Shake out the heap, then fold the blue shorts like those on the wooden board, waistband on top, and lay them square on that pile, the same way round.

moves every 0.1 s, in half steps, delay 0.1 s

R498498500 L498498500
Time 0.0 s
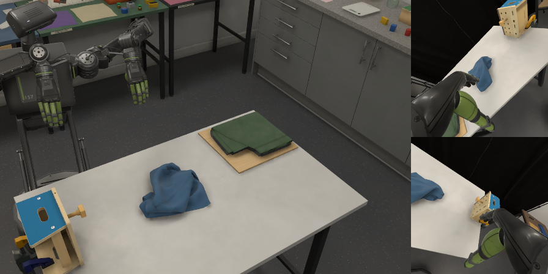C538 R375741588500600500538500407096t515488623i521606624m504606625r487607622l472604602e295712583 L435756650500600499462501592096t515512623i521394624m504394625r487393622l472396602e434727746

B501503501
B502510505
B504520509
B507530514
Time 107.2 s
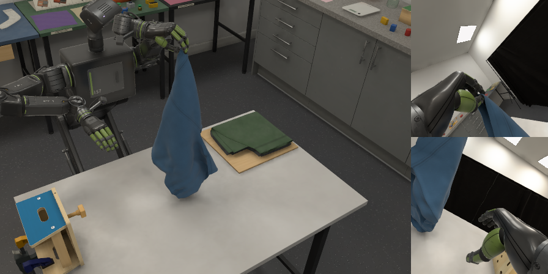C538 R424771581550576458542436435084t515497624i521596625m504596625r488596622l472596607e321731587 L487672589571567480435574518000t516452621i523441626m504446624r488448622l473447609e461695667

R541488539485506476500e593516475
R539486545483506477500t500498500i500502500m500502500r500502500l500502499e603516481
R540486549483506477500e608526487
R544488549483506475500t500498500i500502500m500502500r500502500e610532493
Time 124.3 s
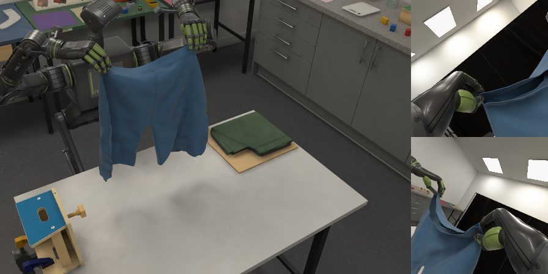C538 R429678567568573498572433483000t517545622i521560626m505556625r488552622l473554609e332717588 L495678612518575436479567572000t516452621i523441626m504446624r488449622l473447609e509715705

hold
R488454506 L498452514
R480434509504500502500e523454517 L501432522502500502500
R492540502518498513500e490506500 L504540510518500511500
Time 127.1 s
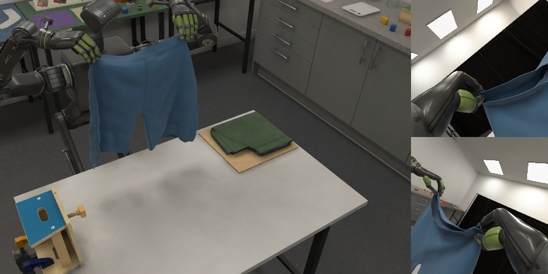C538 R417677580568573499572433483000t517545622i521559626m504555624r488552622l473554609e321718591 L486677628519574436479567571000t516452621i523441626m504446624r488449622l473447609e510714713

hold
R498496504
R498496504 L496496504
hold
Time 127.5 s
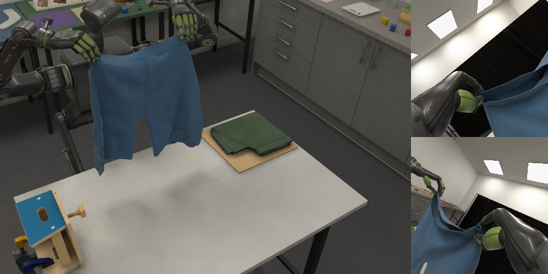C538 R417677581568573499572433483000t517545622i521559626m504555624r488552622l473554609e321718591 L486677628519574436479567571000t516452621i523441626m504446624r488449622l473447609e510714713

R498496504
hold
hold
hold
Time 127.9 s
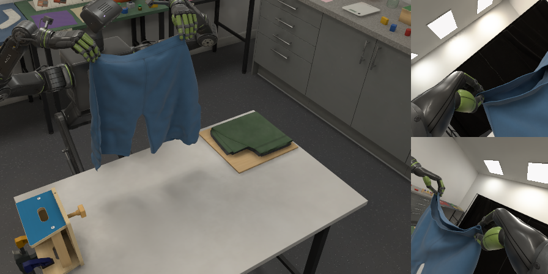C538 R417677581568573499572433483000t517545622i521559626m504555624r488552622l473554609e321718591 L486677628519574436479567571000t516452621i523441626m504446624r488449622l473447609e510713713

hold
hold
hold
hold
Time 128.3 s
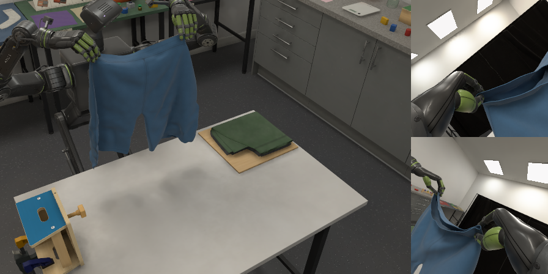C538 R417677581568573499572433483000t517545622i521559626m504555624r488552622l473554609e321718591 L486677628519574436479567571000t516452621i523441626m504446624r488449622l473447609e510713713

hold
hold
hold
hold
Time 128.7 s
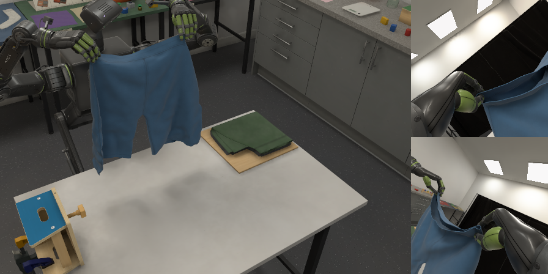C538 R417677581568573499572433483000t517545622i521559626m504555624r488552622l473554609e321718591 L486677628519574436479567571000t516452621i523441626m504446624r488449622l473447609e510713713

hold
hold
hold
hold
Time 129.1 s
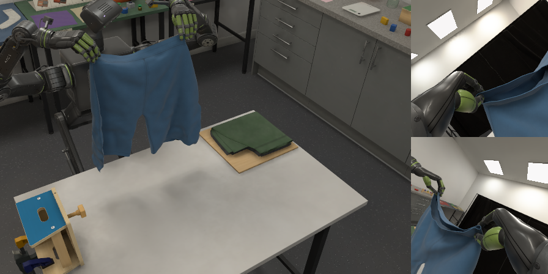C538 R417677581568573499572433483000t517545622i521559626m504555624r488552622l473554609e321718591 L486677628519574436479567571000t516452621i523441626m504446624r488449622l473447609e510713713

hold
hold
hold
hold
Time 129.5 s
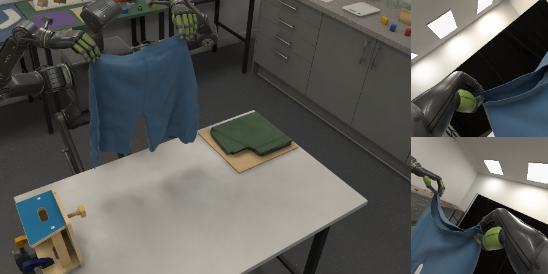C538 R417677581568573499572433483000t517545622i521559626m504555624r488552622l473554609e321718591 L486677628519574436479567571000t516452621i523441626m504446624r488449622l473447609e510713713

hold
hold
hold
hold
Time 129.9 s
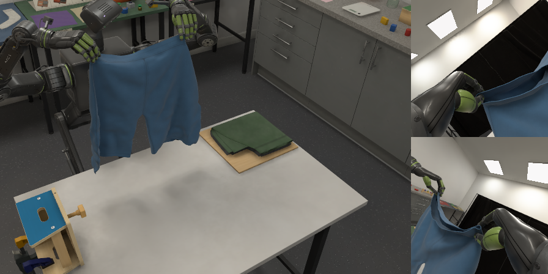C538 R417677581568573499572433483000t517545622i521559626m504555624r488552622l473554609e321718591 L486677628519574436479567571000t516452621i523441626m504446624r488449622l473447609e510713713

hold
hold
hold
hold
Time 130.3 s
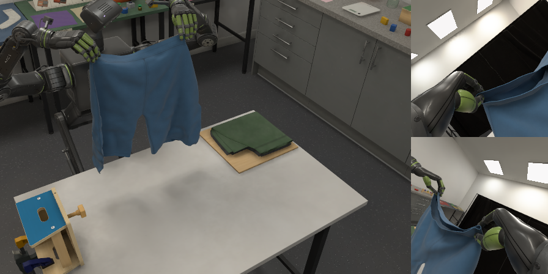C538 R417677581568573499572433483000t517545622i521559626m504555624r488552622l473554609e321718591 L486677628519574436479567571000t516452621i523441626m504446624r488449622l473447609e510713713

hold
hold
hold
hold
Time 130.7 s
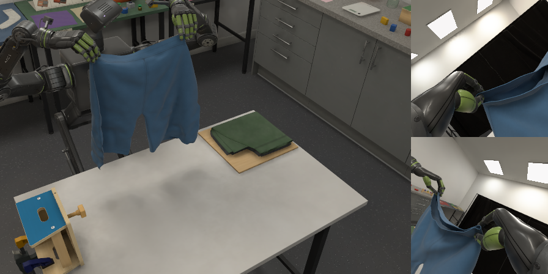C538 R417677581568573499572433483000t517545622i521559626m504555624r488552622l473554609e321718591 L486677628519574436479567571000t516452621i523441626m504446624r488449622l473447609e510713713

hold
hold
hold
hold
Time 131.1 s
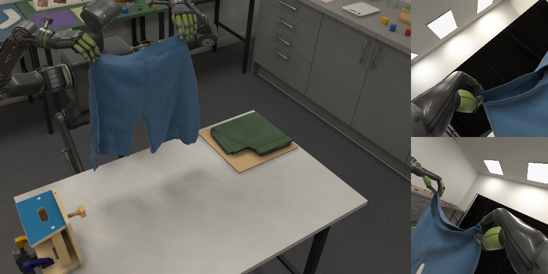C538 R417677581568573499572433483000t517545622i521559626m504555624r488552622l473554609e321718591 L486677628519574436479567571000t516452621i523441626m504446624r488449622l473447609e510713713

hold
hold
hold
hold
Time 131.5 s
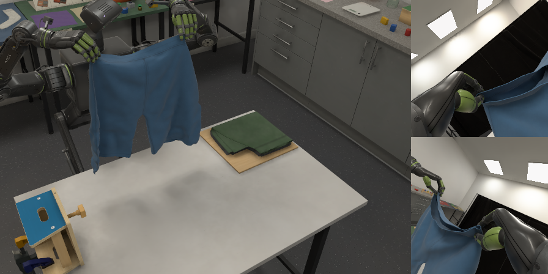C538 R417677581568573499572433483000t517545622i521559626m504555624r488552622l473554609e321718591 L486677628519574436479567571000t516452621i523441626m504446624r488449622l473447609e510713713

hold
hold
hold
hold
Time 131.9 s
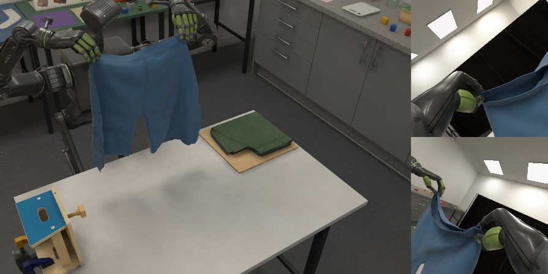C538 R417677581568573499572433483000t517545622i521559626m504555624r488552622l473554609e321718591 L486677628519574436479567571000t516452621i523441626m504446624r488449622l473447609e510713713

hold
hold
hold
hold
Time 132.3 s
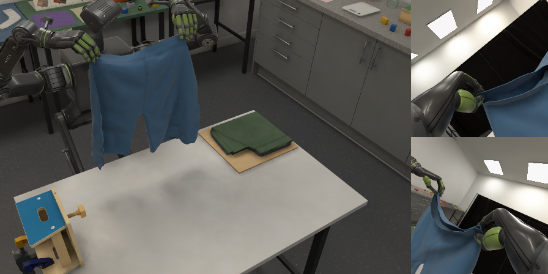C538 R417677581568573499572433483000t517545622i521559626m504555624r488552622l473554609e321718591 L486677628519574436479567571000t516452621i523441626m504446624r488449622l473447609e510713713

hold
hold
hold
hold
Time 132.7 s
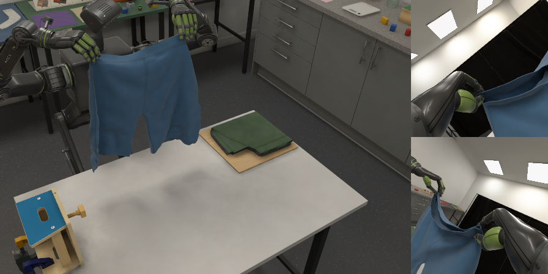C538 R417677581568573499572433483000t517545622i521559626m504555624r488552622l473554609e321718591 L486677628519574436479567571000t516452621i523441626m504446624r488449622l473447609e510713713

hold
hold
hold
hold
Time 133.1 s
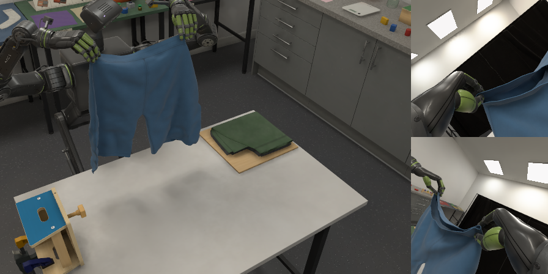C538 R417677581568573499572433483000t517545622i521559626m504555624r488552622l473554609e321718591 L486677628519574436479567571000t516452621i523441626m504446624r488449622l473447609e510713713

hold
hold
hold
hold
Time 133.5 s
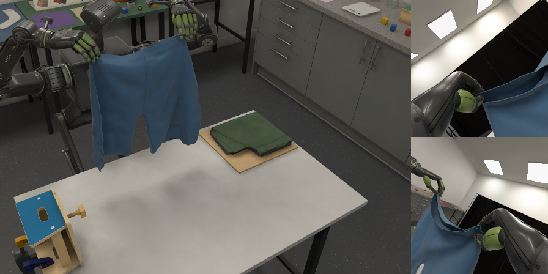C538 R417677581568573499572433483000t517545622i521559626m504555624r488552622l473554609e321718591 L486677628519574436479567571000t516452621i523441626m504446624r488449622l473447609e510713713

hold
hold
hold
hold
hold
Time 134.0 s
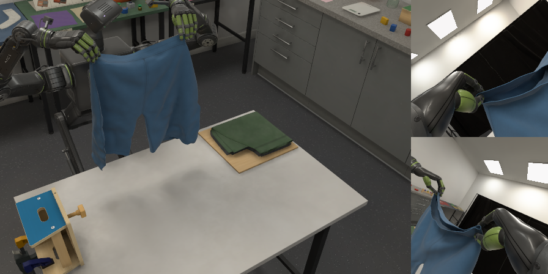C538 R417677581568573499572433483000t517545622i521559626m504555624r488552622l473554609e321718591 L486677628519574436479567571000t516452621i523441626m504446624r488449622l473447609e510713713

hold
hold
hold
hold
